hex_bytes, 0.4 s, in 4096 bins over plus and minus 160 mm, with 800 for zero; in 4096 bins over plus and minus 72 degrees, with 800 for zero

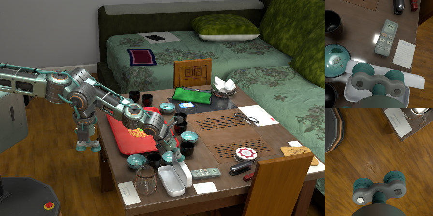R -208 704 1005, 4 100 4, 100 -4 -4, 40. L 96 853 1194, 54 82 18, 33 -1 -94, 40. Camera 967, 2 48 88, 100 -4 0

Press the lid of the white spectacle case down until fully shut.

80180180080080080000088E7D793C80A7F9807000
